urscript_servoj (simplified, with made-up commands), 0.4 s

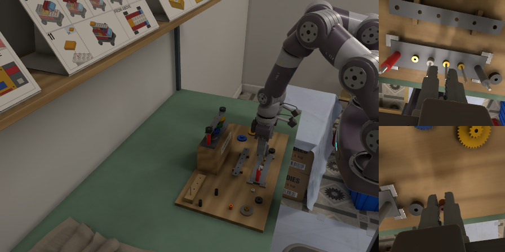R joints -5 26 40 102 0 12 4, 380 -164 68, 1 0 -100, 2 -100 0, 10. L joints -30 39 13 109 0 19 31, 380 3 102, 0 0 -100, 1 -100 0, 13. Torso joints 747. Base. Camera 253 937 789, 34 -77 -54, -91 -40 -1
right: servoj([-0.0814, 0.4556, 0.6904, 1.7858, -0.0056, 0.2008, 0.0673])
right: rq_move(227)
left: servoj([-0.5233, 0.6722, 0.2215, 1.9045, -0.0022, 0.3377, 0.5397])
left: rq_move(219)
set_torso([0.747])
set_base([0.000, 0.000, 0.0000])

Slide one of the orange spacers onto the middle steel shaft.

right: servoj([-0.3311, 0.3295, 0.6154, 1.8444, 0.0017, 0.3487, 0.3097])
right: rq_move(255)
left: servoj([-0.2826, 0.6744, 0.1860, 1.8415, -0.0016, 0.4363, 0.2992])
set_base([0.000, 0.000, -0.0001])
